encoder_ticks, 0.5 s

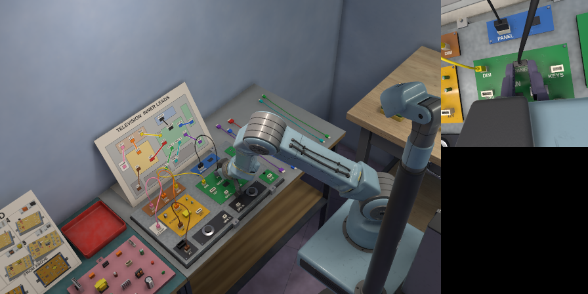R joints -40 49 -28 122 9 -35 38, 604 139 54, 73 1 -68, 1 -100 0, 20. Torso joints 573. Base. Camera -267 877 1343, 53 -46 -71, -71 -70 -7
1589,2609,1732,3431,2152,1648,2479,20,573,0,0,2048

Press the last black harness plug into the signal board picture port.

1589,2609,1732,3431,2152,1648,2479,30,573,0,0,2048
